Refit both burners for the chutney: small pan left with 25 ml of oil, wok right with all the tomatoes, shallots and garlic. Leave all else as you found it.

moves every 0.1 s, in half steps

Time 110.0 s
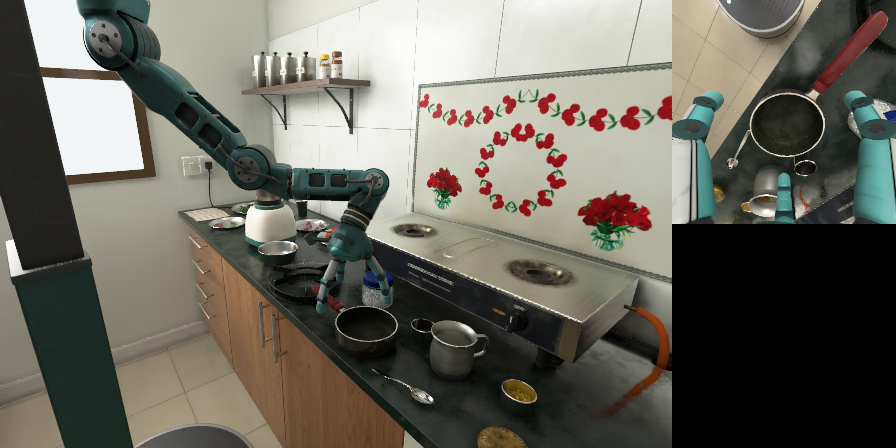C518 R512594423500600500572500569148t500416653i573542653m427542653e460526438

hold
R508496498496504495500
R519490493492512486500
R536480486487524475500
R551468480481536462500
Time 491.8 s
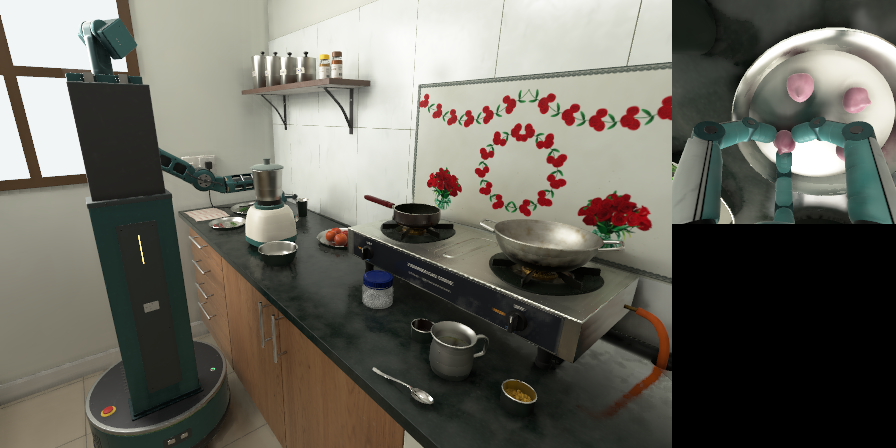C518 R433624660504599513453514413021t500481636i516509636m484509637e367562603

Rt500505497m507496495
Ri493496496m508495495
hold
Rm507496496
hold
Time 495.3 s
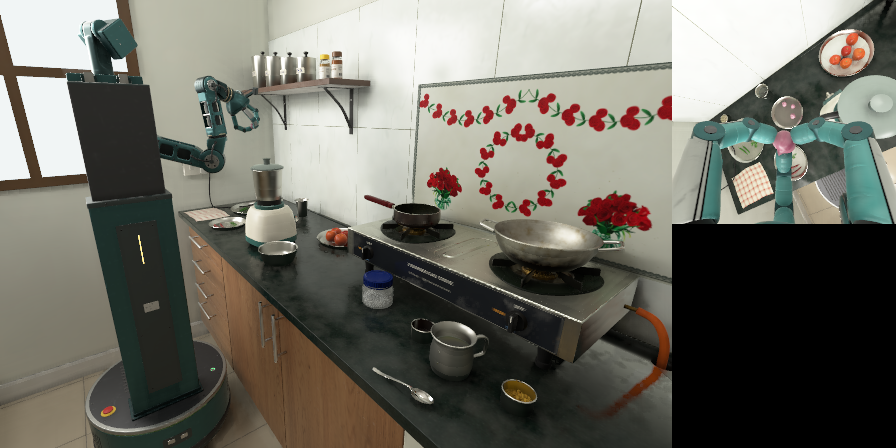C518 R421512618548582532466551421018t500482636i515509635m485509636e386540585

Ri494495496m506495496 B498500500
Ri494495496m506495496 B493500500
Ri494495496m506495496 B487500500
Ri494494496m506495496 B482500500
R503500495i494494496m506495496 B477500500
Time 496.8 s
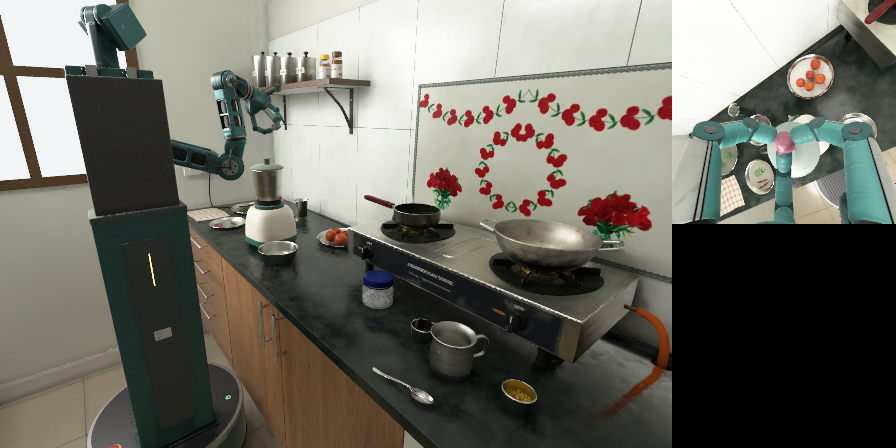C518 R451512576548582533467551421018t500482636i515509635m485509636e416540543

Ri494494496m506494496 B434500502
Ri494494496m506494496 B432500502
Ri494494495m506494495 B429500502
Ri494494495m506494495 B427500502
Ri494494495m506494495 B426500502
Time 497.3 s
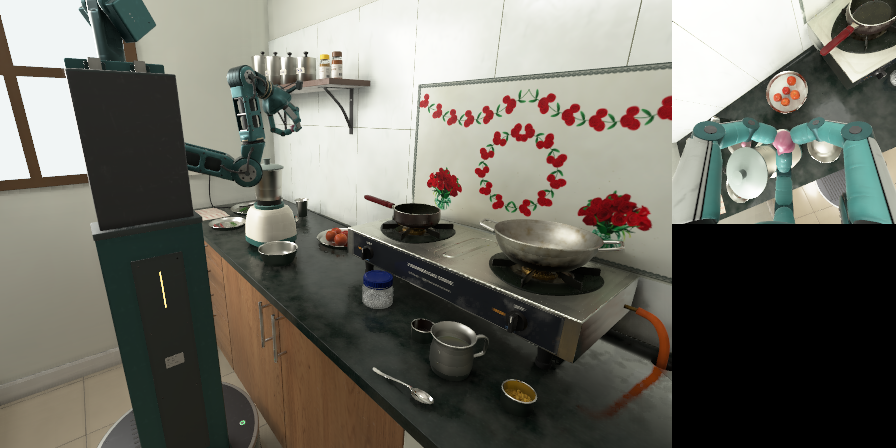C518 R473512547547582533467551421018t500482636i515508635m485509636e438540513

Ri495494496m506494496 B426500502
Ri495494496m506494496 B424500502
Ri495494496m506494496 B424500502
Ri495494496m506494496 B424500502
Rt500505498i495494496m506494496 B425500502
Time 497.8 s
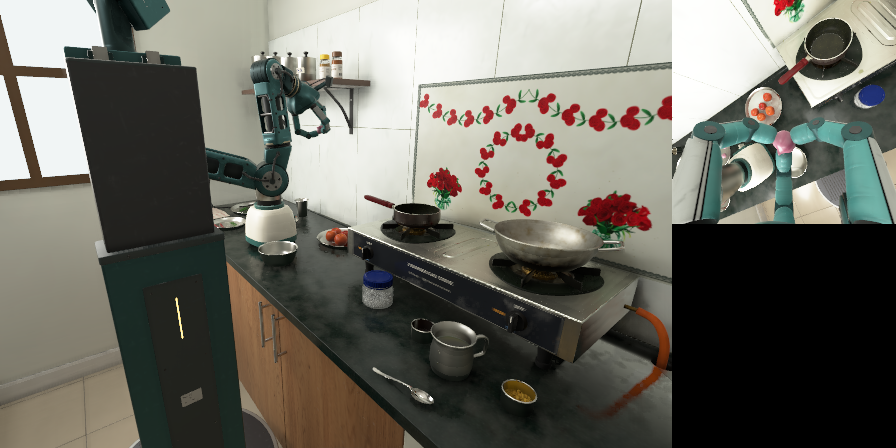C518 R497512515547582533468551421018t500482636i515508635m485509636e462540481

Ri495494496m506494495 B426500502
Ri495494496m506494495 B427500502
Ri495494496m505494495 B428500502
Ri495494496m505494495 B430500502
Ri495494496m505494495 B432500502
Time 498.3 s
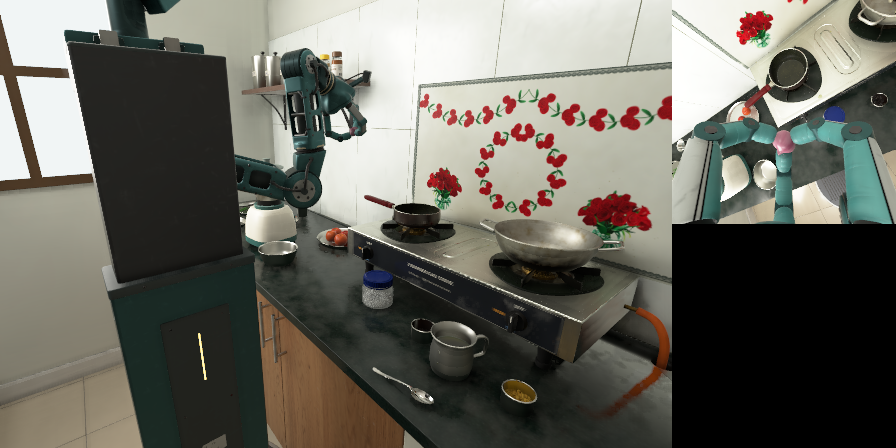C518 R520512484547582534468551420018t500482636i515508635m485509636e486540450

Rt500505497i495494496m505494496 B435500501
Ri495494496m505494496 B438500501
Ri495494496m505494496 B441500501
Ri495494496m505494496 B444500502
Ri495494496m505494496 B448500502
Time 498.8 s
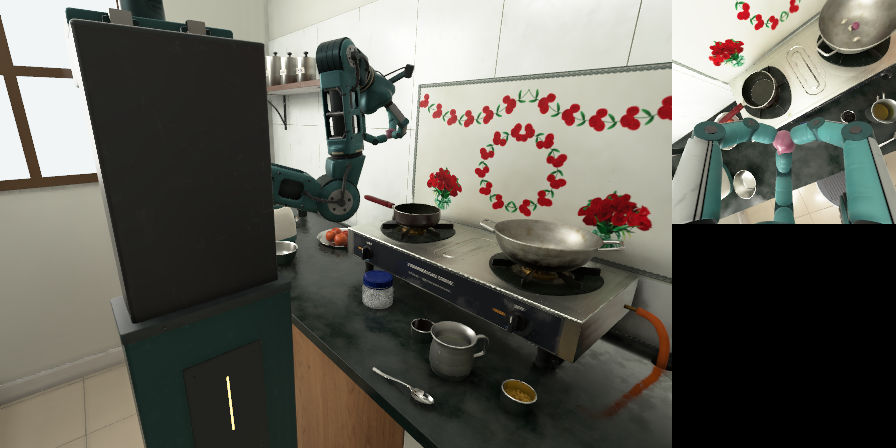C518 R540512458547582534468551420018t500482636i515508635m485509636e505540424

Ri495494496m505494496 B451500501
Ri495494496m505494496 B456500501
Ri495494496m505494496 B460500501
Ri495494496m505494496 B465500501
Ri495494496m505494496 B469500501
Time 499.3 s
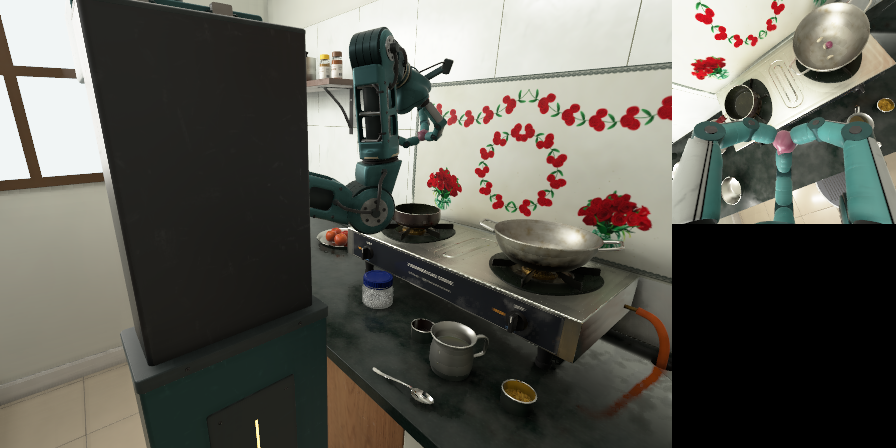C518 R553512440547582534469551420018t500482636i515508635m485509636e519540406

Ri495494496m505494496 B474500501
Ri495494496m505494496 B479500501
Ri495494496m505494496 B485500500
Ri495494496m505494496 B489500500
Ri495493496m505494496
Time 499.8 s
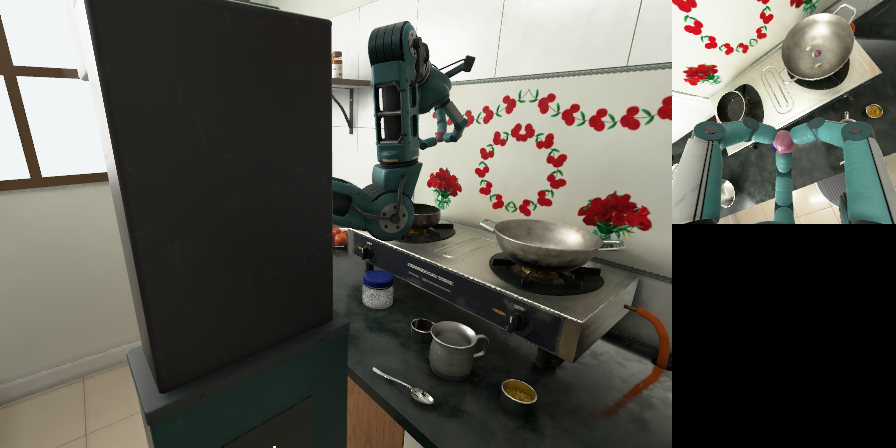C518 R560512432547582534469551420018t500482636i515508635m485509636e526540398

Ri495493496m505494496
Ri495493496m505494496
Ri495493496m505494496
Ri495493496m505494496
Ri495493496m505494496
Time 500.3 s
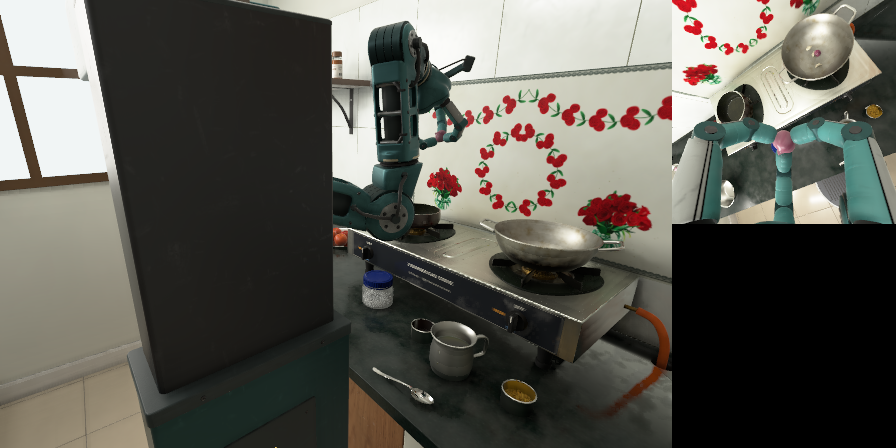C518 R559512433547582534469551420018t500482636i515508635m485509636e526540398

Ri495493496m505494496
Ri495493496m505494496
Ri495493496m505494496
Rt500506497i495493496m504494496
Ri496493496m504494496
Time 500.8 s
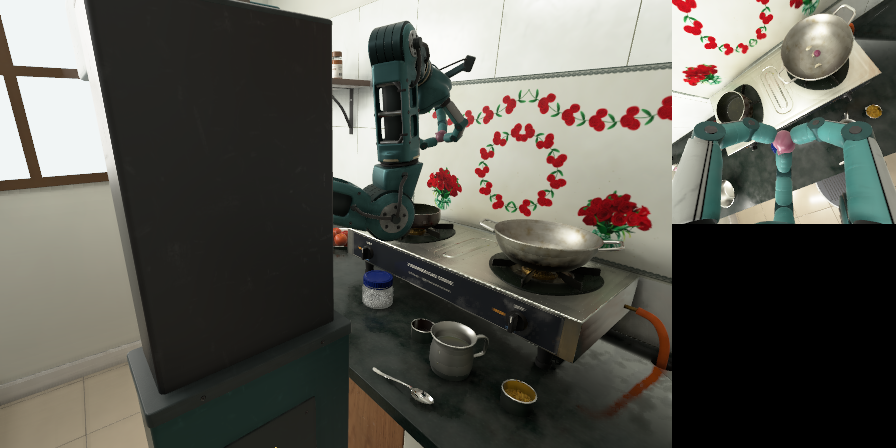C518 R560512432547582534469551420018t500482636i515509635m485509636e526540398

R510508499500502500500i496493496m504494496
R526522497501504498500t500505497i495493496m505494496
R545540498501508496500i495493496m505494496
R563554495501512496500i495493496m505494496
R571562495502512493500i495493496m504494496
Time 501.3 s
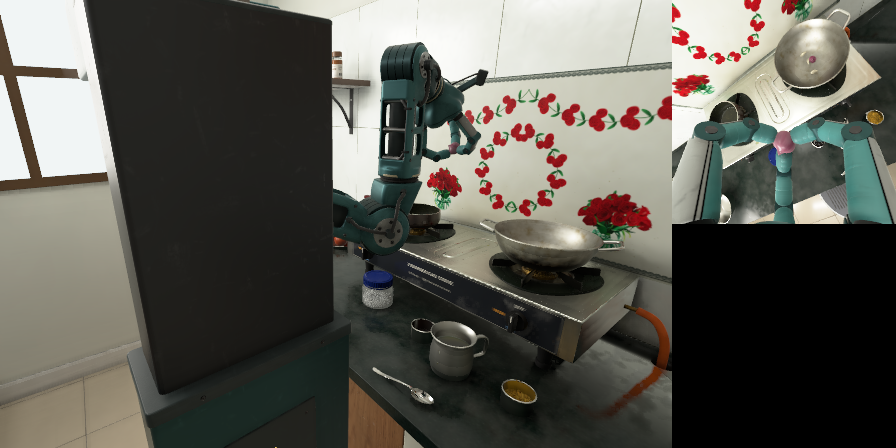C518 R569520432550580532466552422018t500483636i515509635m485509636e523548396

R575564494502512493500i496493496m504494496
R575564494502514493500i496493496m504494496
R575564494502514491500i496493496m504494496
R574564497502514491500i496493496m504494496
R574562497502514491500i496493496m504494496
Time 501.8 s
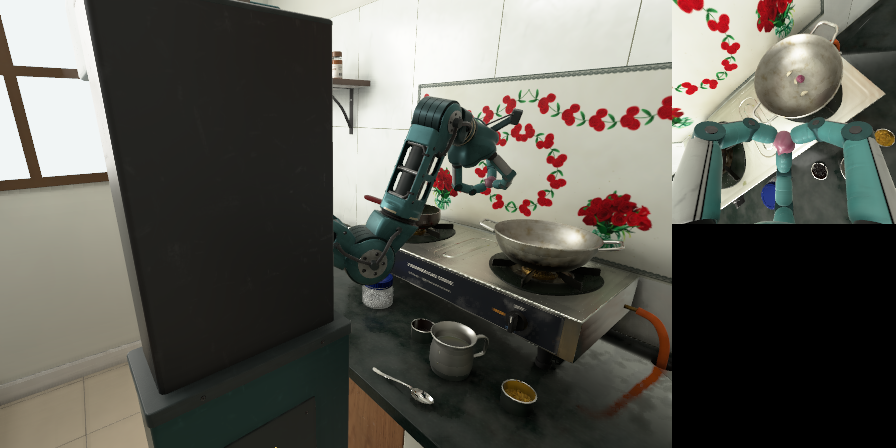C518 R589537430558577527460556427018t500483636i515509635m485509636e517560394

R569558496502512493500i496493496m504494497
R561552496502510493500i496493496m504494497
R547540498502508493500i496493496m504494497
R535528499501506496500i496493496m504494496
R523518500501504498500i496493496m504494496
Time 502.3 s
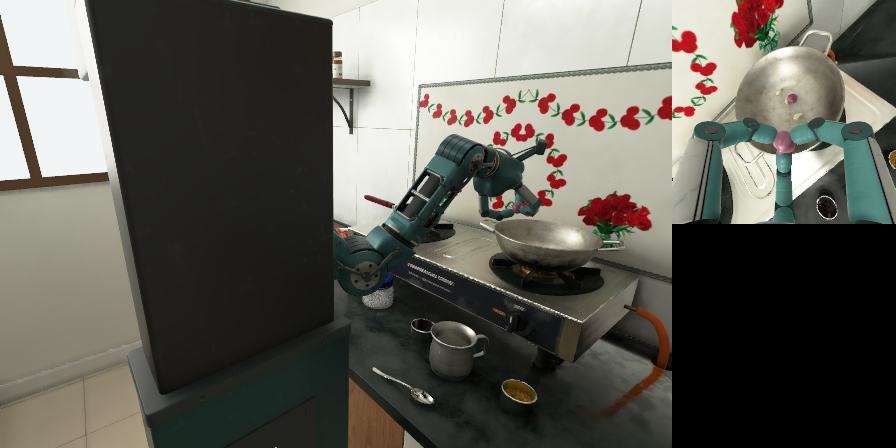C518 R604550429564574523456558432018t500483636i515509635m485509636e514564393

R514510498i496493496m504494496
R506506498499502498500i496493496m504494497
R502502499i496493496m504494497
Ri496493496m504494497
Ri496493496m504494496
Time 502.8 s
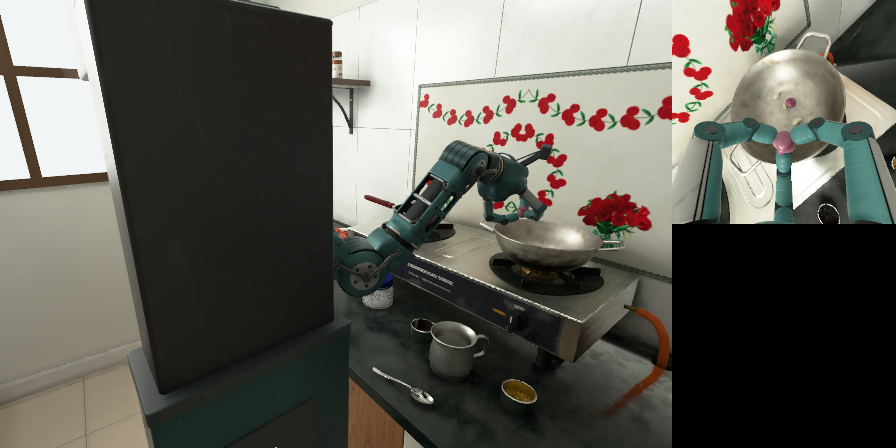C518 R606551429565573522456559432018t500483636i515509635m485509636e514564393

Ri496493496m504494496
R510502506501500502500i496493496m504494496
R529508515500500506500i496493496m504494497
R551514528496500509500i496493496m504494497
R568524537495500514500i496493496m504494497
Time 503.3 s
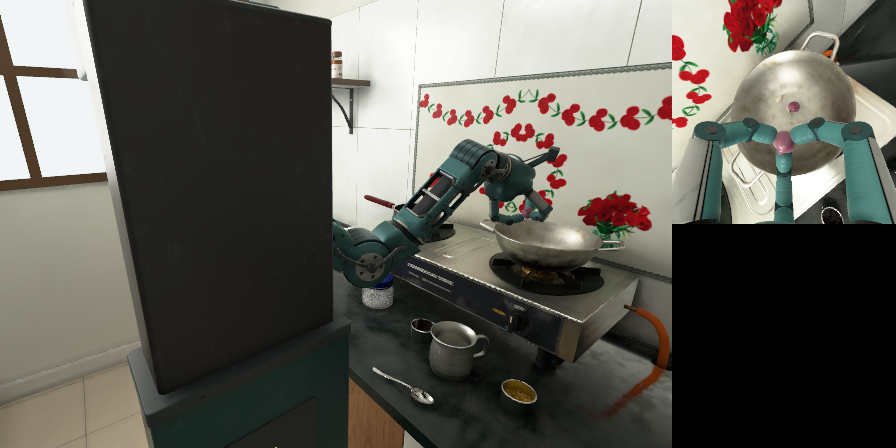C518 R612553432562576521454556432018t500483636i515509635m485509636e517559394

R570540537495500512500i496493496m504494496
R560558529496500509500i496493496m504494496
R543564520i496493496m504494496
R528560511i496493496m504494497
R516552506i496493496m504494497
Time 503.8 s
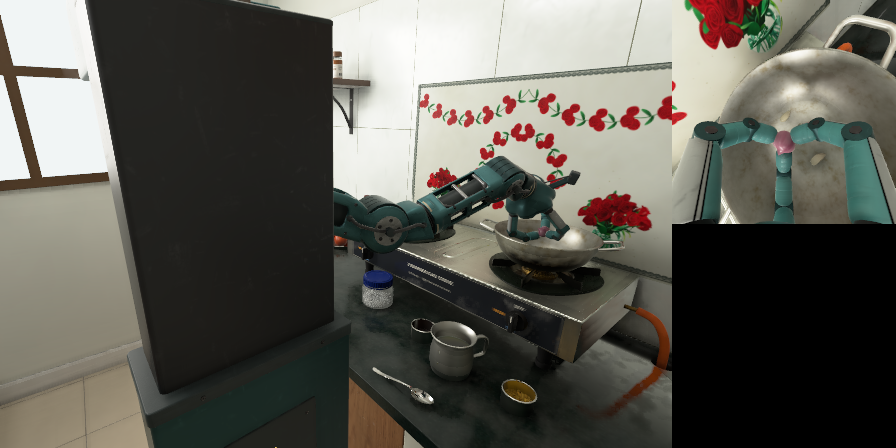C518 R626568439555581519449551430018t500483636i515509635m485509636e524546398

R511540503i496493496m504494497
R509528502i496493496m504494497
R504516501i496493496m504494496
R502508501i496493496m504494496
Ri496493496m504494496
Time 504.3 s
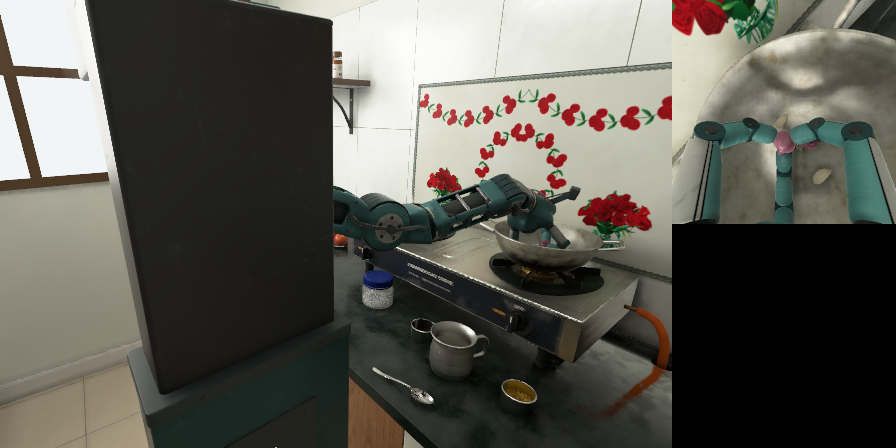C518 R628575440556581519450551430018t500483636i515509635m485509636e524545398

R500500500i496493496m503494497
Ri496493496m503494497
Ri496494496m504495497
Rt500502499i498497499m502497499
R500498500t500499500i499500500m501500500
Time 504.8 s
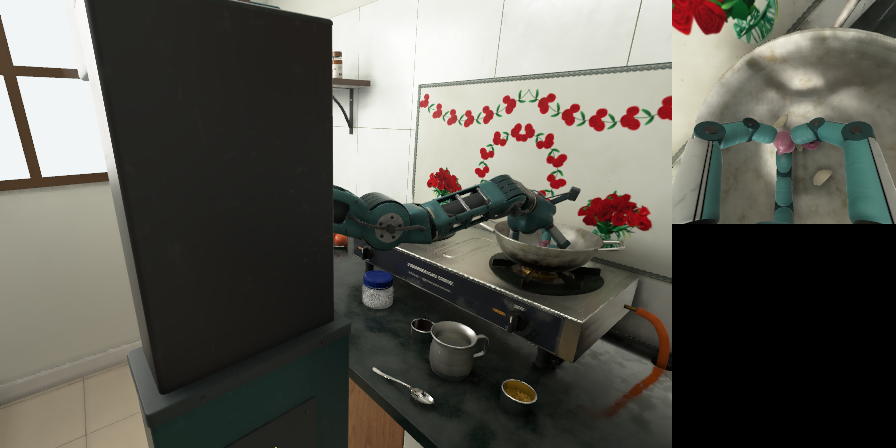C518 R628575440556581519450551430018t500482636i515509635m485509636e524545398

Ri501500500m499500500
Rt500499500i501501500m498501500
Rt500498499i502501499m498501499
Rt500497499i503502499m497502499
Rt500494500i505503500m495503500
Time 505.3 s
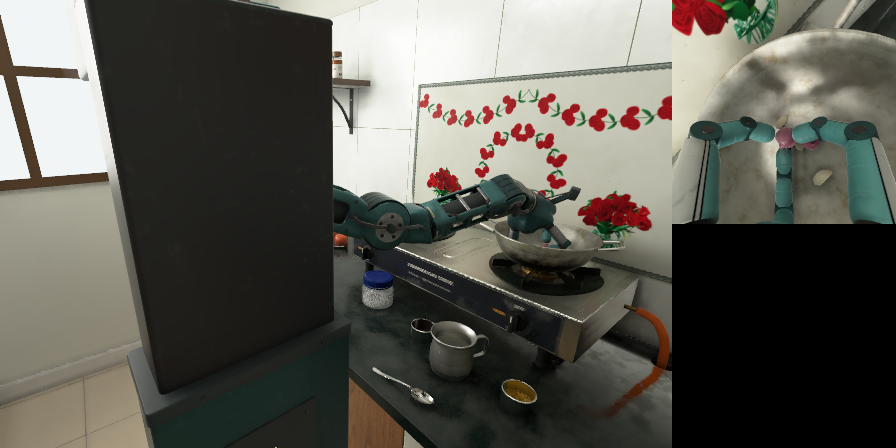C518 R628575440556581519450551430024t500479636i517510635m483510636e524544398

hold
Ri503502501
Rt500499500
R498498501
R498496499
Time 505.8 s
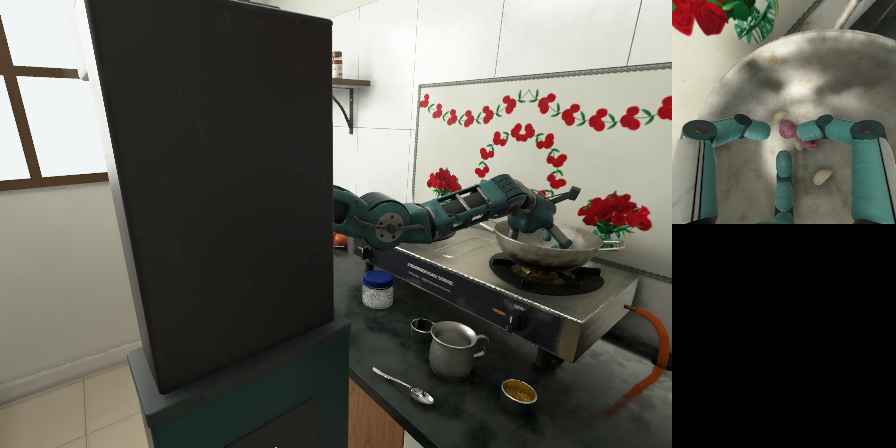C518 R628574440556581519450551430034t500474636i521512636m478513636e524545398

R493480498
R486458495
R474434488
R461418479
R448414469
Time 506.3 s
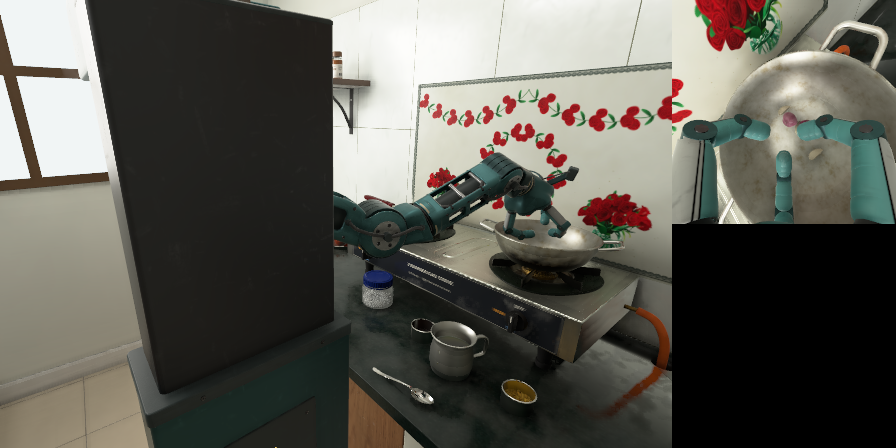C518 R623561438556580519450551430034t500474636i522512636m478513636e523548397

R438420461
R431428452
R428436447
R425440446
R425440446
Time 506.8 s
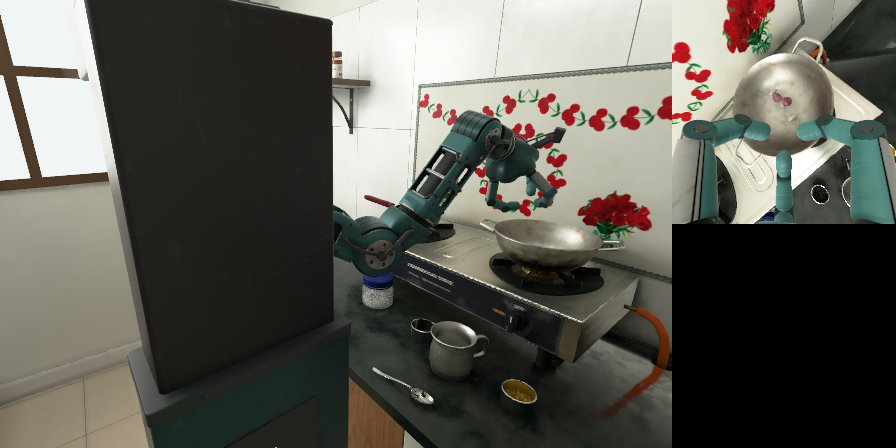C518 R604542425557580519450552431034t500474636i522512636m478513636e520555392

R425438446
R425440446
R425440444
R425438446
R433444450
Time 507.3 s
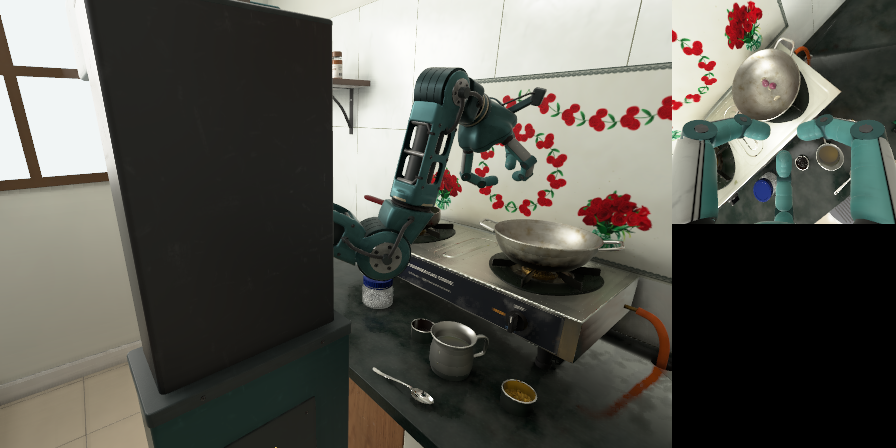C518 R584526411557580519450552431034t500474636i522512636m478513636e523552385

R445456459499500502500
R466472474
R485486490
hold
hold
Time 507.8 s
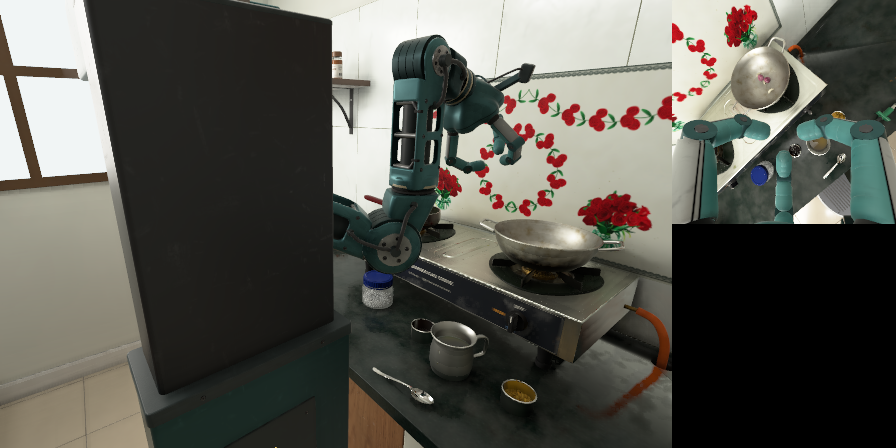C518 R576519405556581519449551430034t500474636i522512636m478513636e526547381

hold
B501500500
B505500500
B510500500
B516500499
